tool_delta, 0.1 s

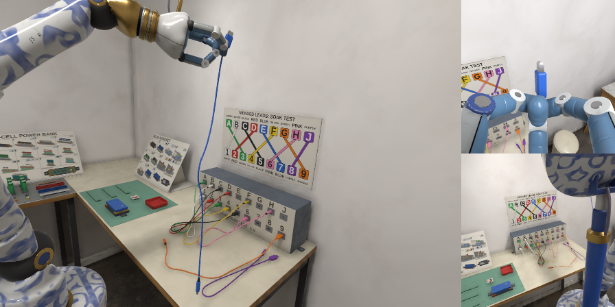R -18 -89 576, 92 21 33, 19 49 -85, 3, tips 0 -5 135, 3 8 133, 12 -7 118. Base. Camera 561, 1 24 97, 100 -6 0

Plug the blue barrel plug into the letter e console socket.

R492469524494503501497t500510492i494488493m501500500
